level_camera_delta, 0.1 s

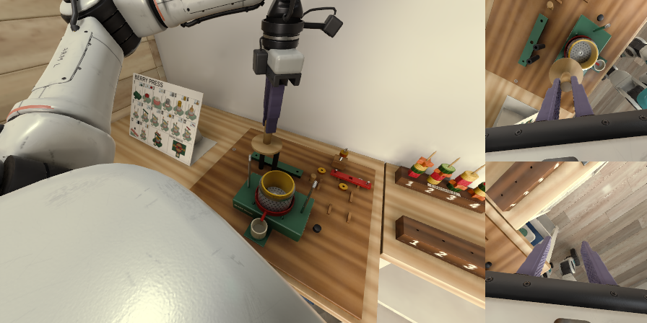R 496 346 9, 1 100 0, 24 0 -97, 60. L 66 242 372, 0 100 0, 15 0 -99, 21. Base. Head 46 45. Camera 550, 0 71 71, 100 0 0

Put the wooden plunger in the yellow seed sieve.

R500500500 L522523467499500499491 B500500500 E500499
